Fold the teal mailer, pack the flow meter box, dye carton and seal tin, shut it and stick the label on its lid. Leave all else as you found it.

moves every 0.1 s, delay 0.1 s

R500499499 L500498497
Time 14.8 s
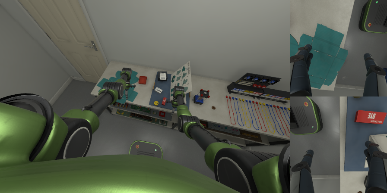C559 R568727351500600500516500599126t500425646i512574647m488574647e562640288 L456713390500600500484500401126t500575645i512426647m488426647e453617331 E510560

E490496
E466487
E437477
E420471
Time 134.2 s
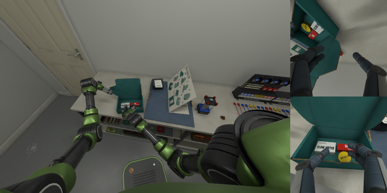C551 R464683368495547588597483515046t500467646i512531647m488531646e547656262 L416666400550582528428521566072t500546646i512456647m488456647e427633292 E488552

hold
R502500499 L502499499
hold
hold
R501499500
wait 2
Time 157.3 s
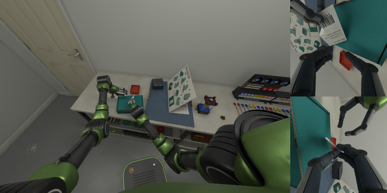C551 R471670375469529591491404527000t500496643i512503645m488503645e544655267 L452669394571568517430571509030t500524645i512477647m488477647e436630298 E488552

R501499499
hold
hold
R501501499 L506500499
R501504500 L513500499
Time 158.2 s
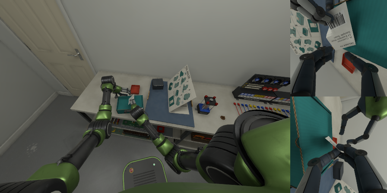C551 R471673375469529591491404527000t500496643i512503645m488503645e544655266 L461670395571568518430571509030t500524645i512477647m488477647e439631297 E488552

R500514499 L530508500
R500512499 L520512500
R499508499500499499500 L510512499
R500505499 L504510499
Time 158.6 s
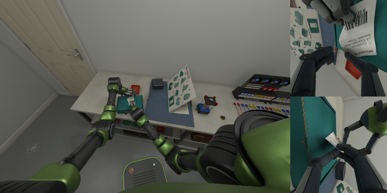C551 R471678375469529591491404527000t500496643i512503645m488503645e544655266 L471674395571568518430571509030t500524645i512477647m488477647e444631297 E488552

R500502499
hold
hold
hold
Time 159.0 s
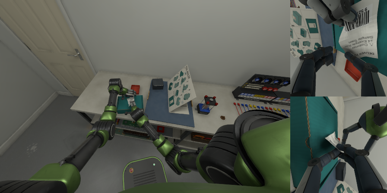C551 R471679375469529590490404527000t500496643i512503645m488503645e545655266 L471676395571568518430571509030t500524645i512477647m488477647e444631297 E488552

Rt500505498i500495498m500495498 L500501499
R500498500t500499500i500499500m500499500 L500503499
R500497500t500498500i500502500m500502500 L500506499
R500496500t500497500i500503500m500503500 L500508499
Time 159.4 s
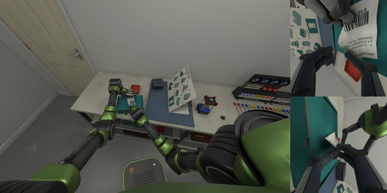C551 R471679375469529590490404527000t500494644i512503646m488503645e544655266 L471677395571568518430571509030t500524645i512477647m488477647e444631297 E488552

R501497501t500497500i500504500m500504500 L500509498
R501498503t500492500i500509500m500510500 L500510498
R502499504t500490502i500509501m500509501 L500510498
R502499504t500489502m500507501 L500510499
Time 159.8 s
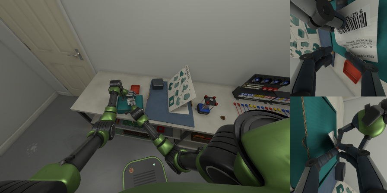C551 R471678376468529590490404527000t500490644i512507645m488508645e544655266 L471680395571568518430571509030t500524645i512477647m488477647e444632297 E488552

Rt500491502i500504501m500504501 L500511499
Rt500494501 L500511498
Ri500502500 L501510498
L501509498t500505502
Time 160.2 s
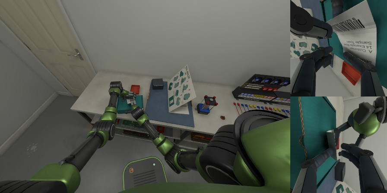C551 R471678377469529590490404527019t500478646i512514646m488515646e544655267 L471683396571568519430571510025t500519644i512477647m488477647e444632297 E488552

Rt500501500 L502508498t500508503
Lt500511504
R500500498t500502500 Lt500514504
R501500496t500502500 Lt500516504
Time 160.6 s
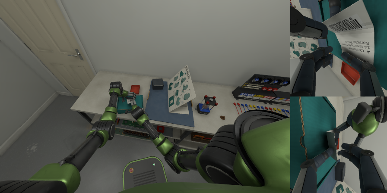C551 R471678377469529590490404527019t500479646i512516646m488515646e544655267 L471684396571568519430570510021t500516643i512477647m488477647e444632298 E488552

R501500492t500502500 Lt500517504
R501499490t500502500 Lt500519505
R501500487t500503499 Lt500520505
R501499484t500506498 Lt500521505
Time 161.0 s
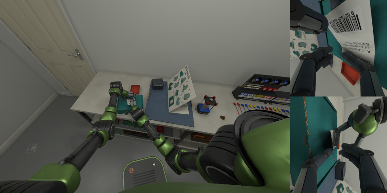C551 R472678375469529590490404527021t500477647i512516646m488515646e545655266 L471684396571568519429570510022t500516643i512477647m488477647e444631297 E488552

R501499481 Lt500523505
R501500480 Lt500524504
R501501478t500501500 Lt500524504
R502501476 Lt500525504
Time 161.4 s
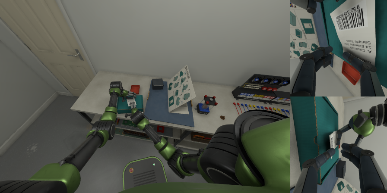C551 R472678369469529590490404527015t500483645i512516646m488515646e547656263 L471683397571568519430570510025t500519644i512477647m488477647e444631298 E488552

R502501478 Lt500526504
R501500483 Lt500527504
R500500491 Lt500528503
R500500496 Lt500529503
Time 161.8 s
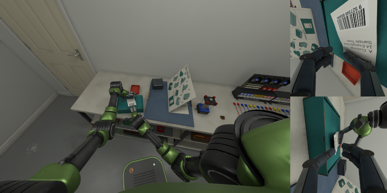C551 R472678362469529590490404527015t500484645i512516646m488515646e551656259 L471683397571568519430570510025t500519645i512477647m488477647e444631298 E488552

Lt500529503
Lt500530503
hold
Lt500531503
Lt500532502
R499501501
R499502502 Lt500533502
Lt500533502
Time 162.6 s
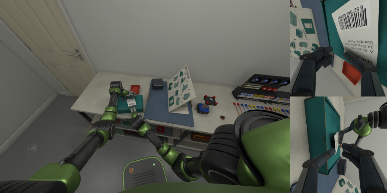C551 R472678361469529590490404527015t500484645i512516646m488515646e552656259 L471683397571568519430570510027t500521645i512477647m488477647e444631299 E488552

Lt500533502
R499500501 Lt500533502
Lt500534502
hold
R505499503496502503500t500492500i500507500m500508500 Lt500534502
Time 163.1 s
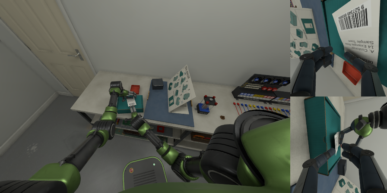C551 R472679361469529590490404527015t500484645i512516646m488515646e551656259 L471683397571568519430571510028t500522645i512477647m488477647e444631299 E488552

R517497508488507508500
R531494516479512516500 Lt500535502
R542493523471516524500t500498500
R546495528467518531500
